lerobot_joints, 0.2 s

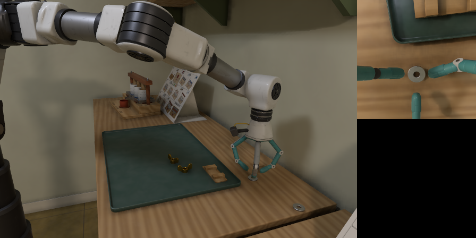R joints 93 129 -116 76 94 -66 -30, -76 -847 -1, 0 0 -100, 92 -38 0, 40, tips 0 -27 168, 23 13 168, -23 13 168. Torso joints 431. Base. Camera -724 -548 426, 94 -8 -32, -9 -100 1
{"j1.pos": 92.8, "j2.pos": 128.6, "j3.pos": -116.0, "j4.pos": 76.4, "j5.pos": 94.4, "j6.pos": -65.8, "j7.pos": -30.4, "grip.pos": 23, "thumb_x.pos": 0.0, "thumb_y.pos": -26.7, "thumb_z.pos": 168.0, "index_x.pos": 22.9, "index_y.pos": 12.7, "index_z.pos": 167.6, "middle_x.pos": -23.1, "middle_y.pos": 13.1, "middle_z.pos": 167.9, "t1.pos": 430.9, "forward.pos": 0.0, "left.pos": 0.0, "turn_left.pos": 0.0}

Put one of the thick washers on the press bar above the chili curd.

{"j1.pos": 94.2, "j2.pos": 128.1, "j3.pos": -118.5, "j4.pos": 75.5, "j5.pos": 94.3, "j6.pos": -64.4, "j7.pos": -30.7, "grip.pos": 23, "thumb_x.pos": 0.0, "thumb_y.pos": -26.8, "thumb_z.pos": 168.0, "index_x.pos": 23.2, "index_y.pos": 12.8, "index_z.pos": 167.7, "middle_x.pos": -23.3, "middle_y.pos": 13.2, "middle_z.pos": 168.0, "t1.pos": 430.9, "forward.pos": -0.1, "left.pos": -0.2, "turn_left.pos": 0.0}
